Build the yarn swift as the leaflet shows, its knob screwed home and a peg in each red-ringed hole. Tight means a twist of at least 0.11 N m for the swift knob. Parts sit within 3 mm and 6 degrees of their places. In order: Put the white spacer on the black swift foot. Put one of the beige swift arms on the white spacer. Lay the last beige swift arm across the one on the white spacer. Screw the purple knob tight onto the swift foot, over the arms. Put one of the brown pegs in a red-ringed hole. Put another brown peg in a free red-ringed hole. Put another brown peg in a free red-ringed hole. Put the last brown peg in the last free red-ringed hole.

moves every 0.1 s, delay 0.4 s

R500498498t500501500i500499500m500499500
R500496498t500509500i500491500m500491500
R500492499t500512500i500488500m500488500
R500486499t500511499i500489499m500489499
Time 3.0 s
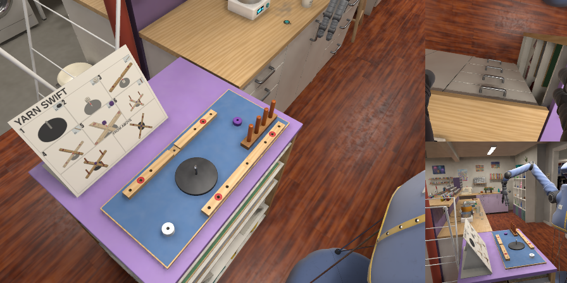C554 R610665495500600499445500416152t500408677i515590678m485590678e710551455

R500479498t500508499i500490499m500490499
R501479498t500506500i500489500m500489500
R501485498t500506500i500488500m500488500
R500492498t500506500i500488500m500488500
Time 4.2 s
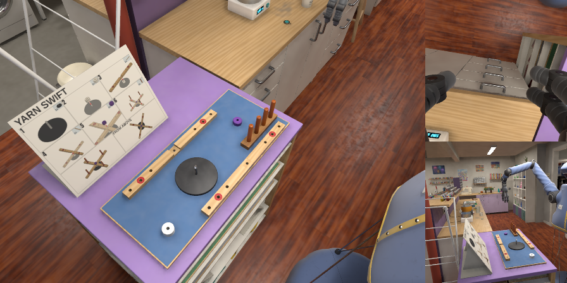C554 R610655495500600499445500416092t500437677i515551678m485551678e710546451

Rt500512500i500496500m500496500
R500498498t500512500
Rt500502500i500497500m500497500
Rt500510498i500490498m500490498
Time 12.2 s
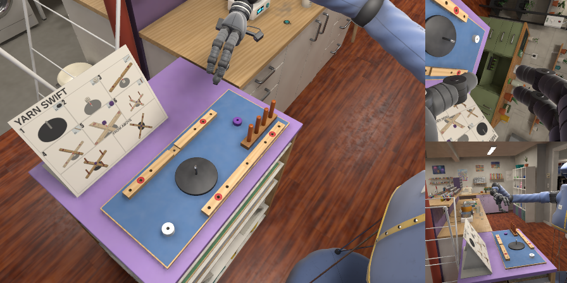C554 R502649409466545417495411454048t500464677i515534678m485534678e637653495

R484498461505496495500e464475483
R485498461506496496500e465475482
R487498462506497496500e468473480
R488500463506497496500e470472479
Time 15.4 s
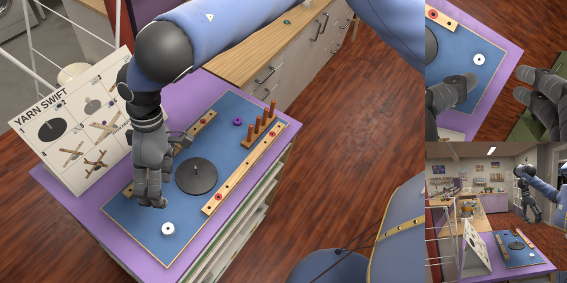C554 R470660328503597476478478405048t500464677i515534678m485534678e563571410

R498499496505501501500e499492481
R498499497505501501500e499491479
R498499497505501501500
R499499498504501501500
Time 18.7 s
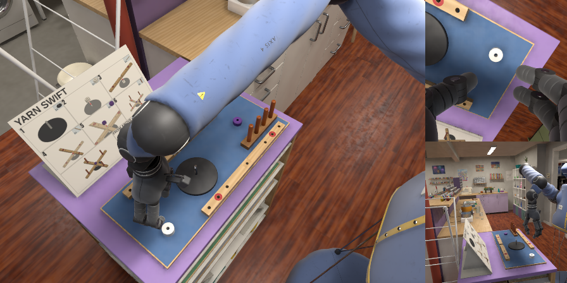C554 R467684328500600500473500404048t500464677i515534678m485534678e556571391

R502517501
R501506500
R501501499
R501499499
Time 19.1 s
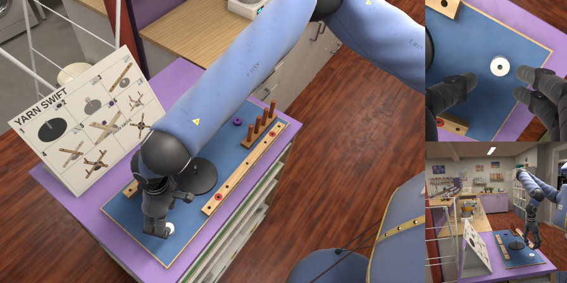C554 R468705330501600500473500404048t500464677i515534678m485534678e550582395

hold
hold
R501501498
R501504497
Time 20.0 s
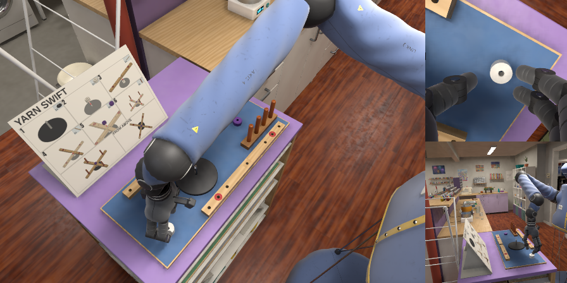C554 R468711330500600500473500404048t500464677i515534678m485534678e549586396

R501506500
R501501499
R501499499
Rt500505500i500496500m500496500
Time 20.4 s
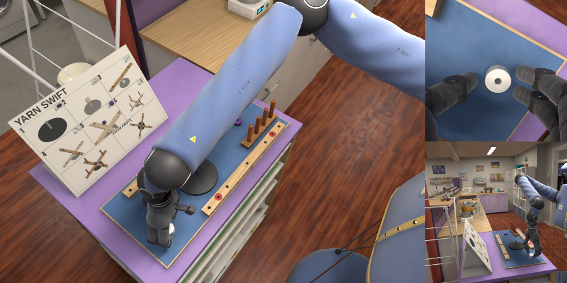C554 R468718328500600500473500404048t500464677i515534678m485534678e546591395

Ri500495500m500495500
Rt500505500i500495500m500495500
Rt500505500i500495500m500495500
Rt500505500i500495500m500495500
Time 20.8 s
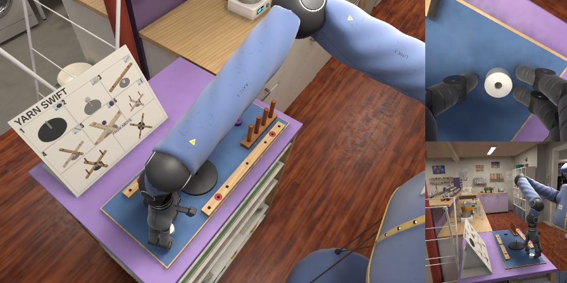C554 R468720328500600500473500404048t500464677i515534678m485534678e546592396

Rt500505500i500495500m500495500
Rt500505500i500495500m500495500
Rt500505500i500495500m500495500
Rt500500499i500495500m500500499
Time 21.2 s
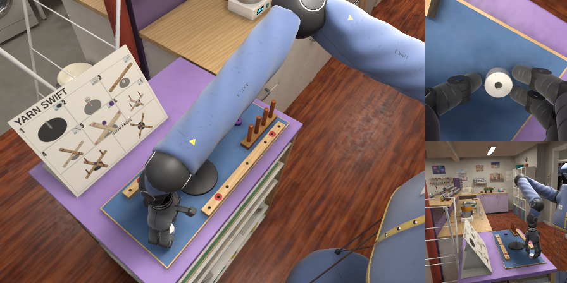C554 R468720328500600500473500404036t500470677i515529678m485529678e546592396

Ri500495500
Rt500505498i500498499m500496499
Rt500512497i500496498m500492498
Rt500514496i500494497m500491498
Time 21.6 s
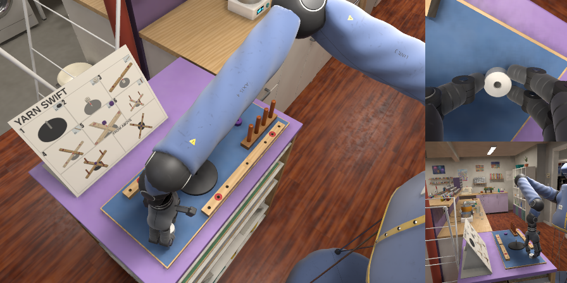C554 R468720328500600500473500404027t500475677i515523678m485525679e546592396

R501494499t500511497m500490498
R501488499i500492498e502493497
R501480500m500490497
R501475499i500493498
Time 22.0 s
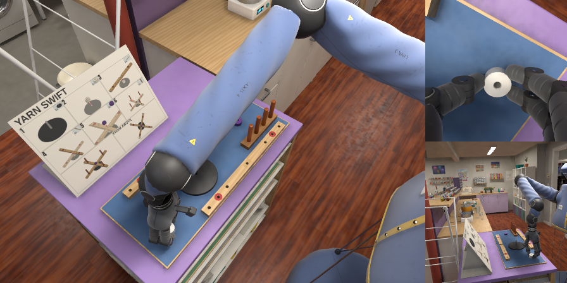C554 R468720328500600500473500404025t500476676i515522678m485525678e546592396

R501478500
R501486500
R501493499
hold
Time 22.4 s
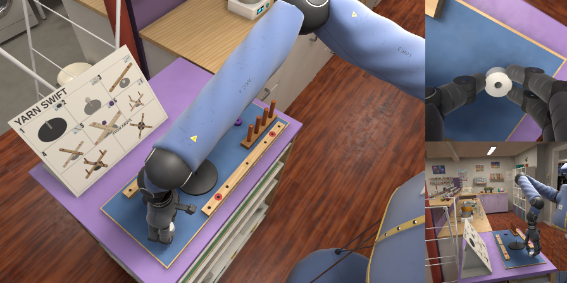C554 R468715328500600500473500404024t500477676i515521678m485524678e547589395

hold
hold
R502498505
R505496513
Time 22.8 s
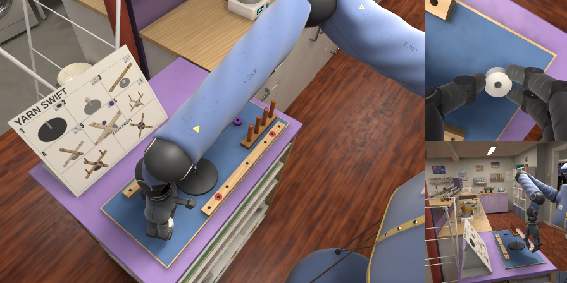C554 R468709329500600500473500404024t500477676i515521678m485524678e549585395

R510493525e510493520
R514490535e515490528
R517488543t500511497m500490497e519490535
R518488547e521490537
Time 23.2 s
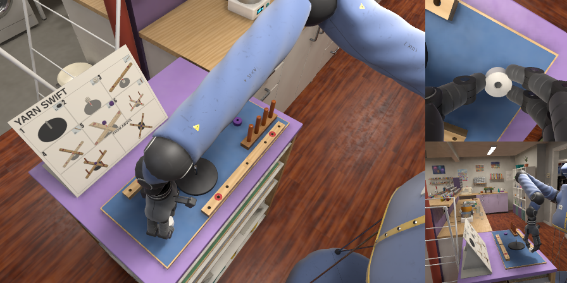C554 R469708330500600500473500404024t500477676i515521678m485524678e549585396

R517488546t500512496i500492497m500489496e521491535
R515489542m500488496e520492530
R513491534t500513495i500491497
R510493525t500514495i500491497m500487496
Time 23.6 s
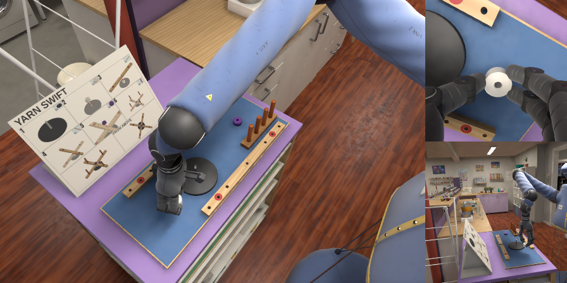C554 R475704347499600500473500404024t500477677i515521678m485524678e556580408

R506495517t500515495i500490497
R504497511
R503498505t500514495
R502498502
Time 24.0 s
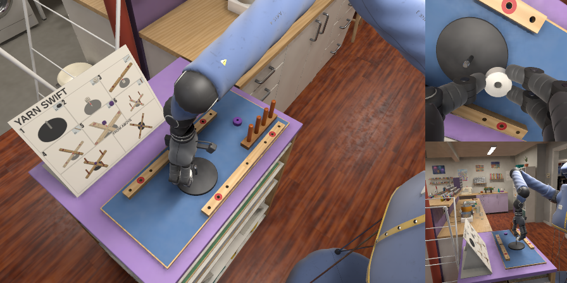C554 R481700364499600499473499404023t500477677i515521678m485524678e567576423

hold
hold
hold
hold
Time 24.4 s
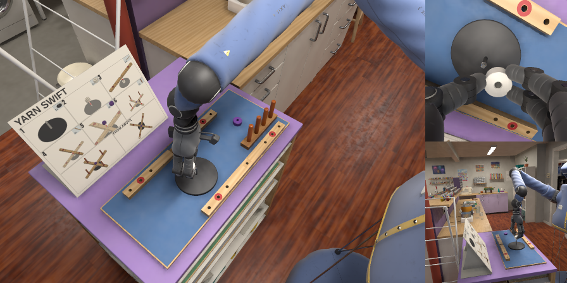C554 R483700369500600500473500404023t500477677i515521678m485524678e570575427

hold
R500498498
hold
R500499498
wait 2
R506500504
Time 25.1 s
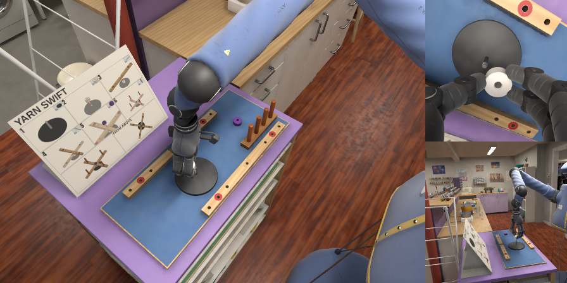C554 R483699369500600500473500404023t500477677i515521678m485524678e570575427

R511502509
R511504509
R508506506
R504506502e499503502
R501505499
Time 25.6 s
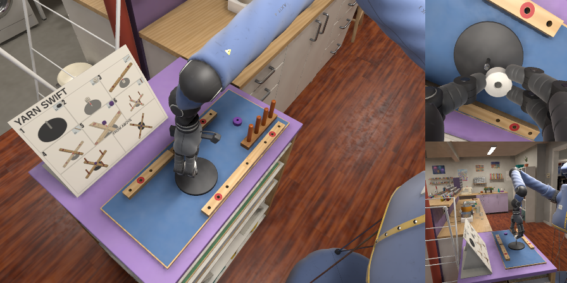C554 R485700371500600500473500404023t500477677i515521678m485524678e570575428

R500504498
R501506499
R501510500
R501514499m500486495
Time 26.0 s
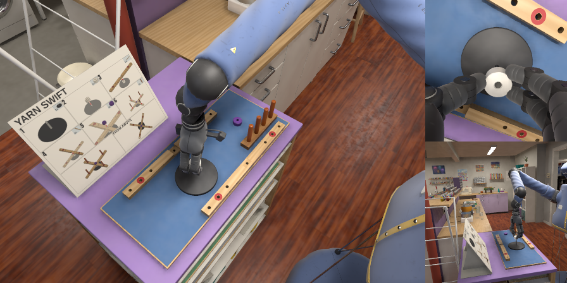C554 R487703373500600500473500404023t500477677i515521678m485524678e572576432

R500516499
R500517499
R501515499
R501511499e496507499
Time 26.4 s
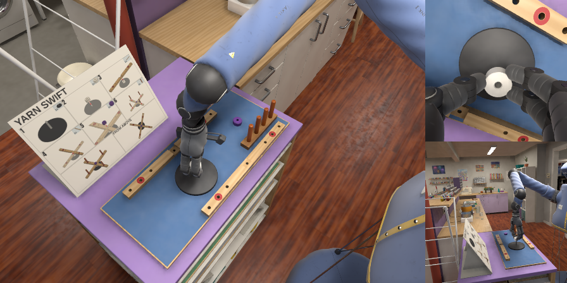C554 R487707373500600500473500404023t500477677i515521678m485524678e571578432

R501506499
R501503498
hold
hold
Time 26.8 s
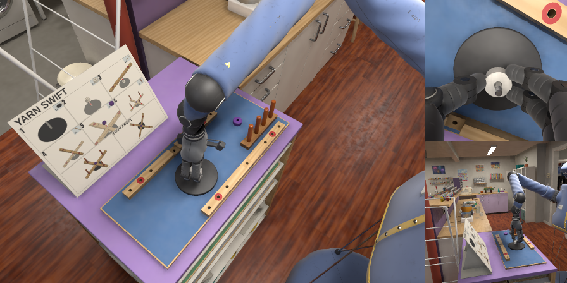C554 R487714374500600500473500404023t500477677i515521678m485524678e569583433

R500499499
hold
Rt500510497i500493498m500489497
Rt500504499i500498499m500496499
Rt500499500i500501500m500501500
Rt500498500i500502500m500502500
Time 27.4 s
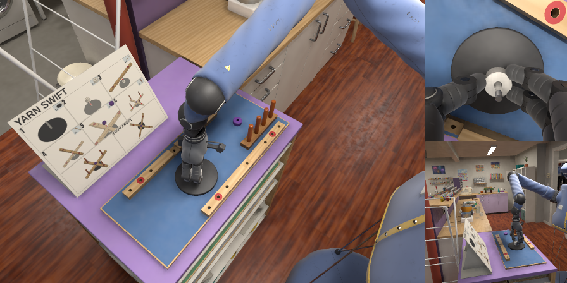C554 R487716374500600500473500404023t500477677i515521678m485524678e569583433

Rt500497500i500503500m500503500
Rt500496500i500504500m500504500
Rt500492500i500510500m500509500
Ri500508500m500506500
Rm500503500
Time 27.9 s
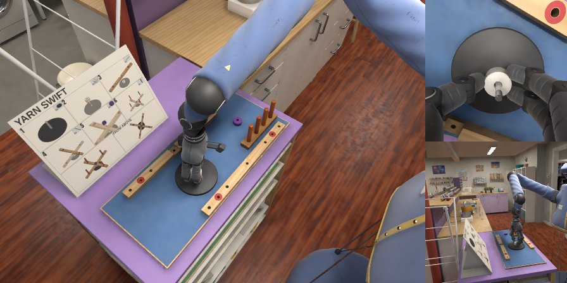C554 R487716374500600500473500404027t500475677i515522678m485525678e569583433

hold
Rm500499500
hold
hold
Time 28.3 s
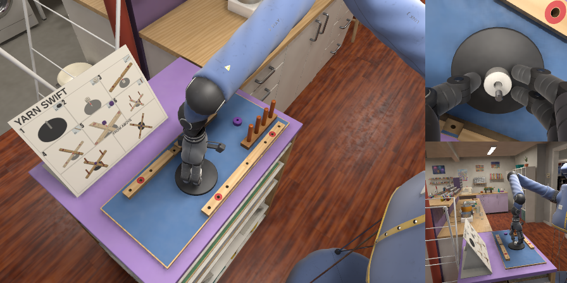C554 R487716374500600500473500404042t500467677i515531678m485533678e569583433

R500493499t500503499i500498500m500498500
R500486499t500507498i500495499m500496499
R501476498t500503499i500498499m500498499
R500470499t500499500i500500501m500499500
R495473502500499500500i500501501m500501501
R489481506501495500500t500498501e501489491
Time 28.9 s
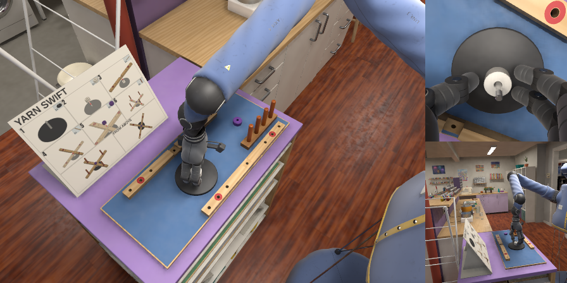C554 R487715374500600500473500404043t500467677i515532678m485532678e569583433

R481490511501483500500e496491486
R475497515500472500500e492495484
R474502515500466500500
R477505514501463500500
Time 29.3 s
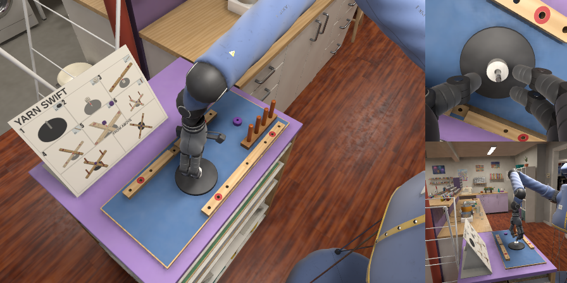C554 R487704374500600500473500404039t500469676i515530678m485530678e572577432

R478508513501463501500
R479510513500464501500e489501483
R480511513500466501500e488508488
R480511512501471501500e487517496
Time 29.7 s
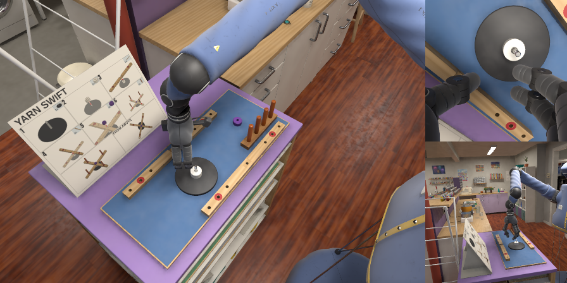C554 R477702381501600500511499401040t500468677i515530678m485531678e570574426

R485510509501480501500e488518500
R490506506501488501500e492513501
R496502502
R499499499500499501500
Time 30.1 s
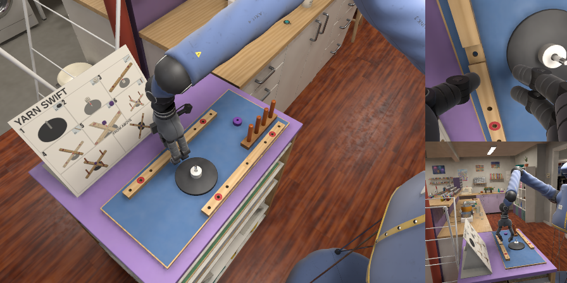C554 R467707387501600500562499421040t500468677i515530678m485531678e565574419

hold
hold
R500503499
R499508499
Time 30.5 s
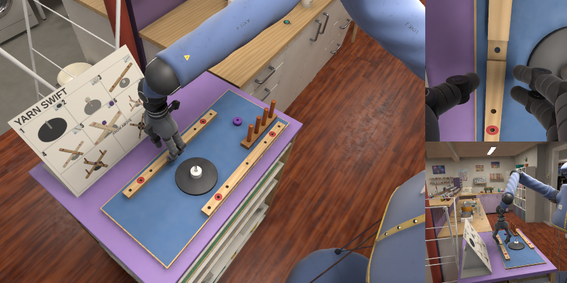C554 R462711391501600500577500436040t500468677i515530678m485531678e562579419

R499515499e492519504
R500519498e491526509
R501516498e492522507
R500509499
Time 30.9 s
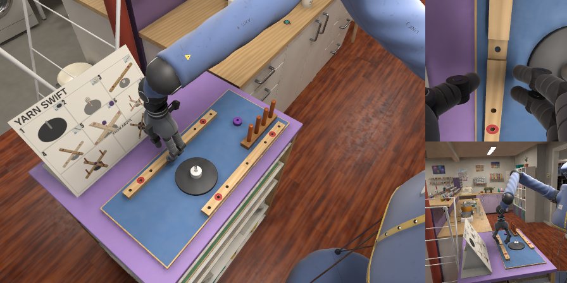C554 R462711391500600500577500436040t500468677i515530678m485531678e562579419

R501504498
hold
hold
Rt500505500i500495500m500495500
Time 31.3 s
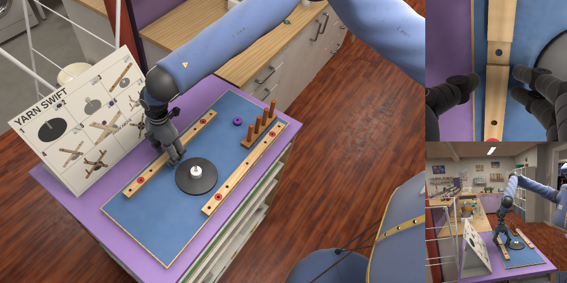C554 R461718391500600500577500436040t500468677i515530678m485531678e560587422

Ri500494500m500494500
Rt500505500i500494500m500494500
Rt500505500i500494500m500494500
Rt500505500i500499500m500499500
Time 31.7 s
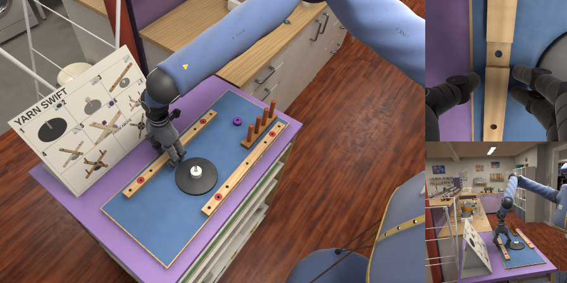C554 R462720390500600500577500436040t500468677i515530678m485531678e559588423

Rt500501499i500498499m500498499
Rt500511496i500490497m500490497
Rt500522491i500481493m500481493
R500498499t500530486i500475490m500475490
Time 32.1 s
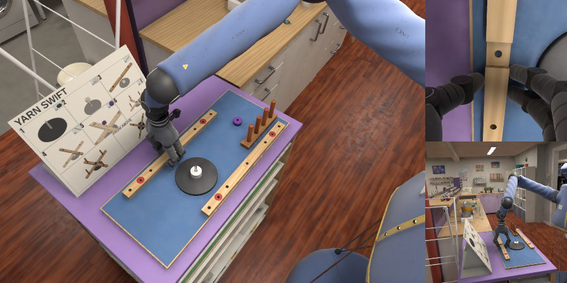C554 R462720390500600500577500436028t500474677i515525679m485525679e559588423

R500494499
R500488498
R501480498
R501472499i500475490
R501469499
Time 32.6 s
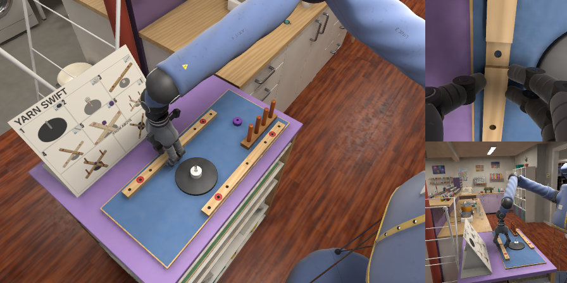C554 R461720391500600500577500436024t500476676i515523678m485523678e559588423

R500470499
R500478499
R500486499
R500493499
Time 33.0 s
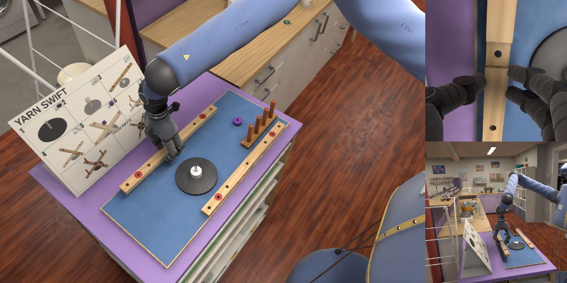C554 R461710390499600500577500436024t500477676i515523678m485523678e562583422

hold
hold
R504497494
R510495487
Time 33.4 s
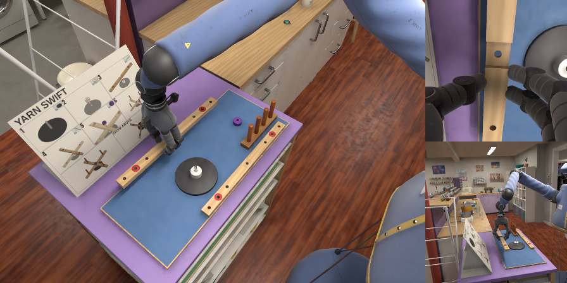C554 R461702391499600500577500436024t500477676i515523678m485523678e564578421

R518492478e503492498
R525492470e505490498
R529493465
R529496464500500499500
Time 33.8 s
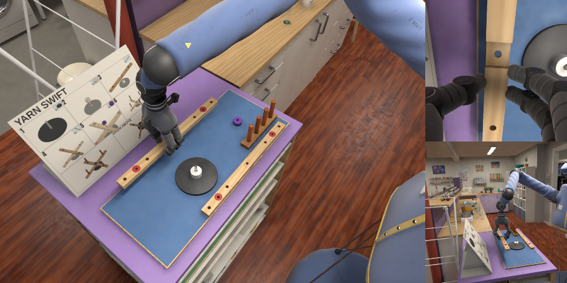C554 R462702389500600500577500436024t500477676i515523678m485523678e564578421

R524499470
R518501477
R512501483
R509501489
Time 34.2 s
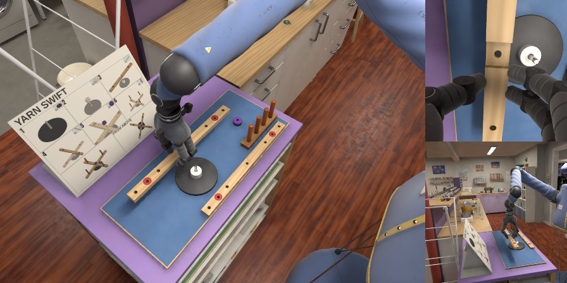C554 R474699376499600500577501436024t500477676i515523678m485523678e568573422

R505500493
R503499496
R501499497
hold
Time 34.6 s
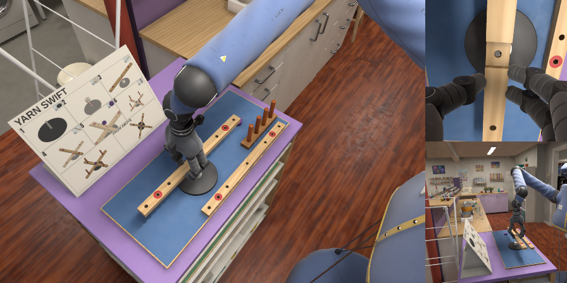C554 R481700367500600500577500436024t500477676i515523678m485523678e569572422

hold
hold
R500499499
R499500499501500499500
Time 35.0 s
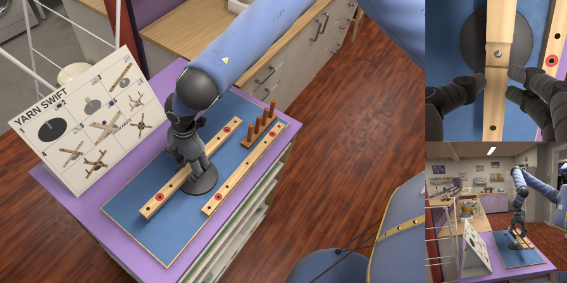C554 R482700366500600500577500436024t500477676i515523678m485523678e568572422

R499501499e495501494
R499501498e496501495
R499501498e496503497
R500502499e497504499
R501503499
R501503499
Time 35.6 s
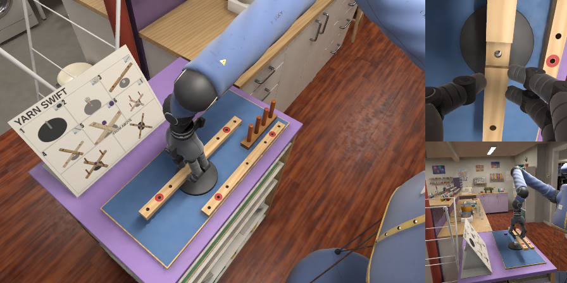C554 R481701366501600501577500436024t500477676i515523678m485523678e568572421

R500503499
R500504499
R500505498
R500506498
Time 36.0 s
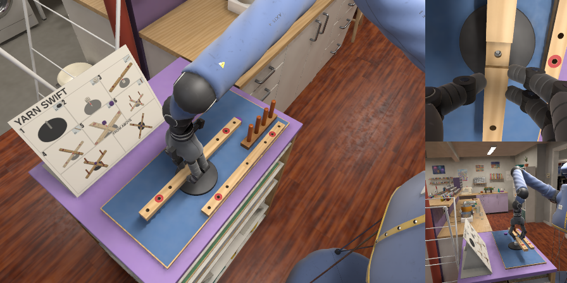C554 R481703366501600501577500436024t500477676i515523678m485523678e567573420

R500507499
R501508499
R501508499
R500507499
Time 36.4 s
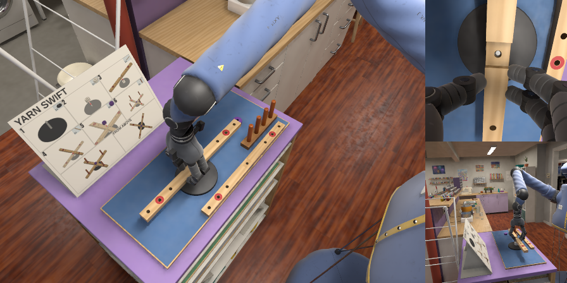C554 R481705366501600501577499436024t500477676i515523678m485523678e566575421

R500505499
R501503499
hold
hold
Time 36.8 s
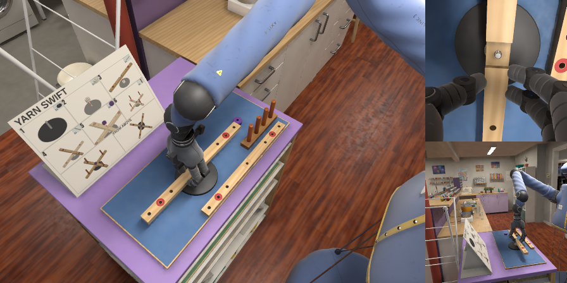C554 R481709366501600501577500436024t500477676i515523678m485523678e565577421

hold
R500500498t500522491i500481493m500482493
Rt500508497i500493498m500494498
Rt500499500i500501500m500501500
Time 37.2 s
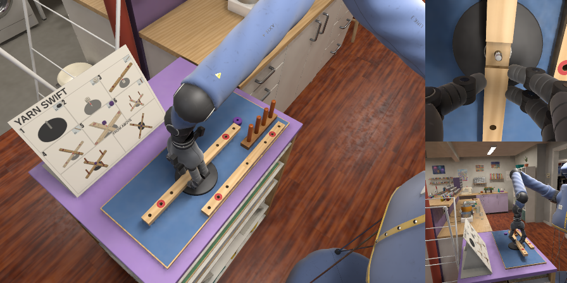C554 R481711366501600501577500436024t500477676i515523678m485523678e564578422

Rt500498500i500502500m500502500
Rt500497500i500503500m500503500
Rt500497500i500504500m500504500
R501499499t500495500i500505500m500505500
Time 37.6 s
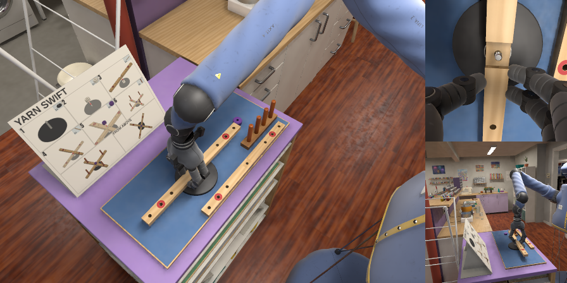C554 R481711366501600501577500436024t500476676i515523678m485523678e564578421

hold
hold
hold
hold
